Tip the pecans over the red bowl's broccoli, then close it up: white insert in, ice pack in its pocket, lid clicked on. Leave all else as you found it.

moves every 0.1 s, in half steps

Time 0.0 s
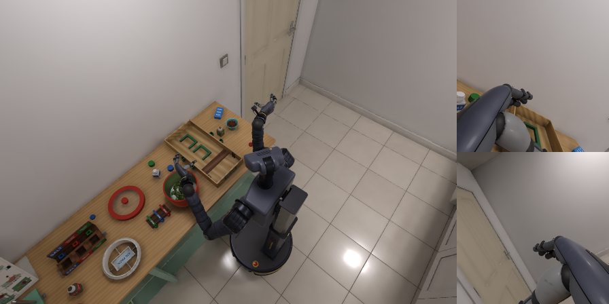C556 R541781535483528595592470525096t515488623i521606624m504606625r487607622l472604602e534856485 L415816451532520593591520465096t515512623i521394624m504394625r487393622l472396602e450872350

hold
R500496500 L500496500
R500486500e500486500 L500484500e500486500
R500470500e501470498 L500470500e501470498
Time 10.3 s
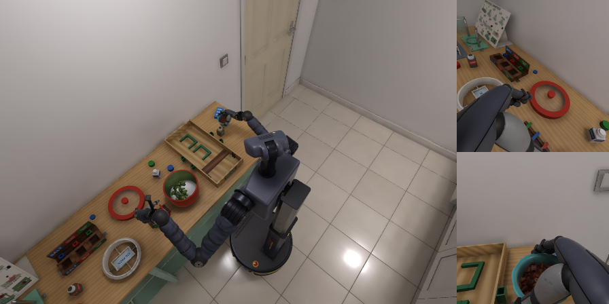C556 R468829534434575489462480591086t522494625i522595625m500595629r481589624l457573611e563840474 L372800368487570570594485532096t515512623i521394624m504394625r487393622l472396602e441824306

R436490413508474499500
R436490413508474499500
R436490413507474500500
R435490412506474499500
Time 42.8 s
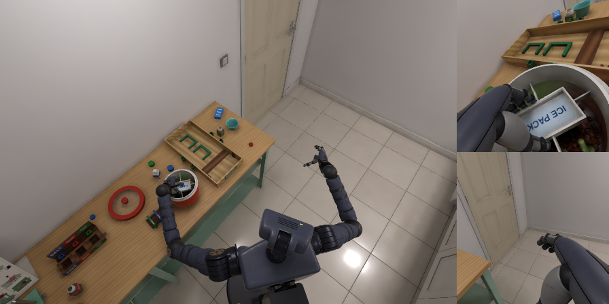C556 R605815445452574547560489579096t515474615i521620615m504620617r488620613l472617592e640822337 L399844414517598502518499402063t517488627i526411628m501410630r482411624l470402606e412819316

hold
hold
hold
hold
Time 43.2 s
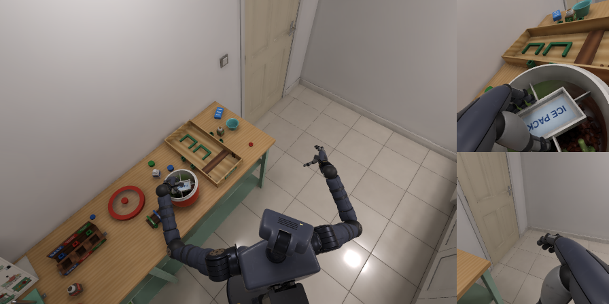C556 R605815445452574547560489579096t515474615i521620615m504620617r488620613l472617592e640822337 L399843414517598502518499402063t517488627i526411628m501410630r482411624l470402606e412819316

hold
hold
hold
hold
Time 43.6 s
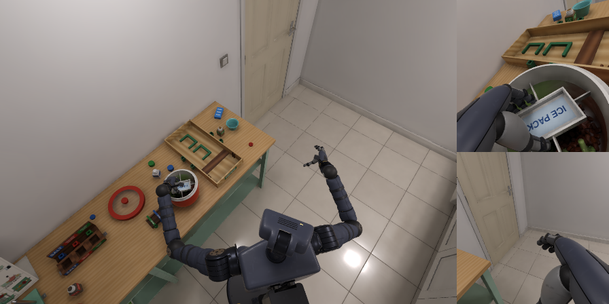C556 R605815445452574547560489579096t515474615i521620615m504620617r488620613l472617592e640822337 L399843414517598502518499402063t517488627i526411628m501410630r482411624l470402606e412819316

hold
hold
hold
hold
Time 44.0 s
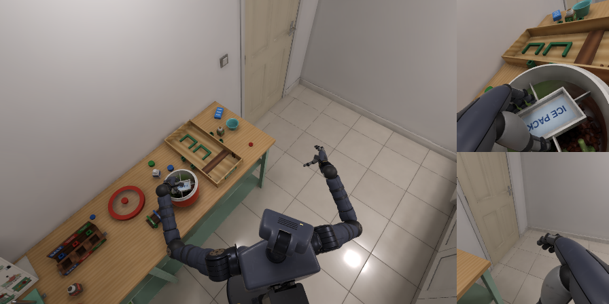C556 R605815445452574547560489579096t515474615i521620615m504620617r488620613l472617592e640822337 L399843414517598502518499402063t517488627i526411628m501410630r482411624l470402606e412819316

hold
hold
hold
hold
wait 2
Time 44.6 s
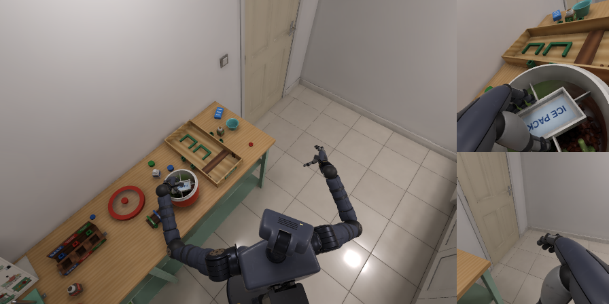C556 R605815445452574547560489579096t515474615i521620615m504620617r488620613l472617592e640822337 L399843414517598502518499402063t517488627i526411628m501410630r482411624l470402606e412819316

hold
hold
hold
hold
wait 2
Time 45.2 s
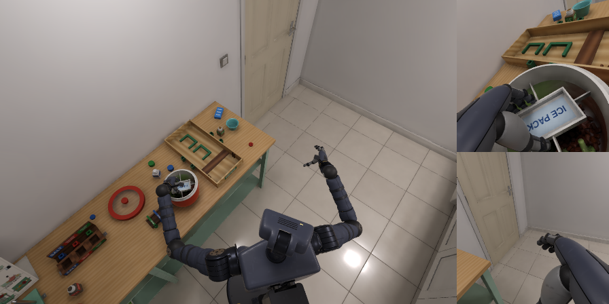C556 R605815445452574547560489579096t515474615i521620615m504620617r488620613l472617592e640822337 L399843414517598502518499402063t517488627i526411628m501410630r482411624l470402606e412819316

hold
hold
hold
hold
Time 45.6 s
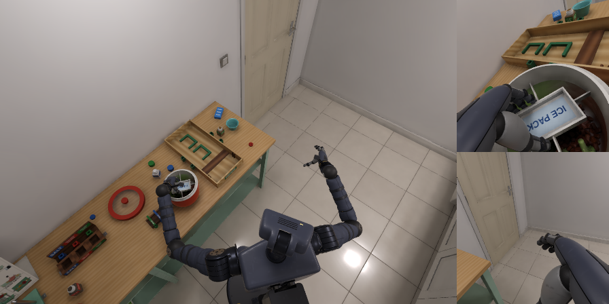C556 R605815445452574547560489579096t515474615i521620615m504620617r488620613l472617592e640822337 L399843414517598502518499402063t517488627i526411628m501410630r482411624l470402606e412819316

hold
hold
hold
hold
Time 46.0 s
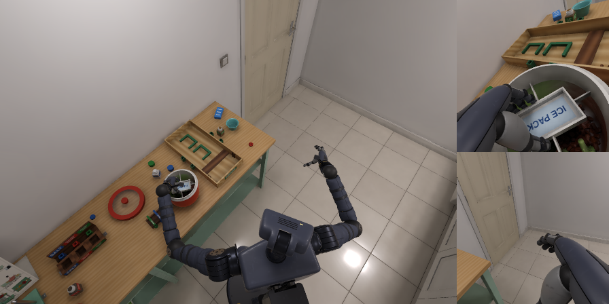C556 R605815445452574547560489579096t515474615i521620615m504620617r488620613l472617592e640822337 L399843414517598502518499402063t517488627i526411628m501410630r482411624l470402606e412819316

hold
hold
hold
hold
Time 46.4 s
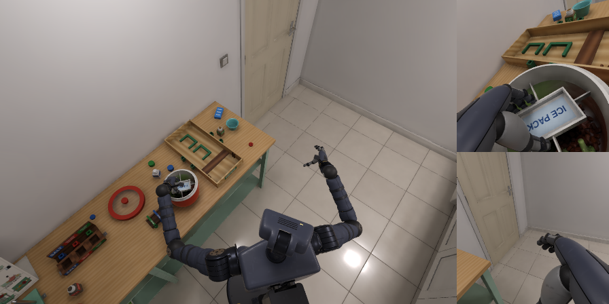C556 R605815445452574547560489579096t515474615i521620615m504620617r488620613l472617592e640822337 L399843414517598502518499402063t517488627i526411628m501410630r482411624l470402606e412819316

hold
Lt498481499i502506501m500503500r499508500
Lt499492500i501502500m500501500r500503500l501500500
Lt500501500i500499500m500499500r500499500l500499500
L500492500
L500482500
L500466500m500501500
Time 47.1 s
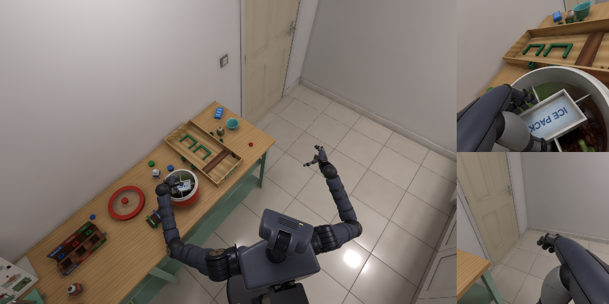C556 R605815445452575547560489579096t515474615i521620615m504620617r488620613l472617592e640822337 L399841415517598502518499402066t517491627i526409628m501409630r482410624l469402606e412818316

L501454498
L498440496501498498500t499506500i499495500m501498499r501493500l501498499
L495426494502496494500t499512499i497492499m502494498r501490499l502497499
L488436486503492485500t498514498i497492499m502491497l502497498
